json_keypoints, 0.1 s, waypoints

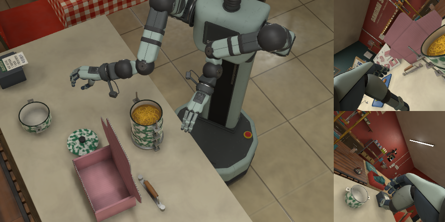R 569 -381 252, 21 -48 -85, 28 -80 52, 22, tips 12 22 104, 18 56 105, 3 57 105, -10 57 102. L 496 35 201, 37 1 -93, -93 0 -37, 81, tips 13 10 103, 18 -89 104, 3 -89 105, -11 -90 102. Base. Camera 1358 346 1574, -52 -24 -82, -44 90 2
{"right": {"points": [543.5, -322.8, 354.2, 562.8, -363.4, 240.9, 574.8, -397.6, 263.2], "thumb": [12.3, 21.5, 104.2], "index": [17.8, 56.2, 105.1], "middle": [3.1, 57.0, 104.8], "ring": [-10.4, 57.2, 101.8]}, "left": {"points": [451.2, 34.3, 312.7, 448.9, 35.3, 182.6, 542.4, 35.1, 219.9], "thumb": [12.6, 10.3, 103.3], "index": [17.8, -89.0, 104.3], "middle": [3.4, -89.5, 105.3], "ring": [-10.6, -90.1, 102.1]}, "base": [0.0, 0.0, 0.000]}

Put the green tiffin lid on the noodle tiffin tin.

{"right": {"points": [542.5, -323.3, 354.1, 562.4, -363.8, 240.9, 574.3, -398.2, 263.4], "thumb": [12.2, 21.6, 104.2], "index": [17.8, 56.5, 105.5], "middle": [3.2, 57.8, 104.7], "ring": [-10.7, 56.4, 101.7]}, "left": {"points": [451.9, 34.4, 313.3, 448.4, 35.0, 183.2, 542.2, 34.5, 219.5]}, "base": [24.4, -30.3, -0.035]}
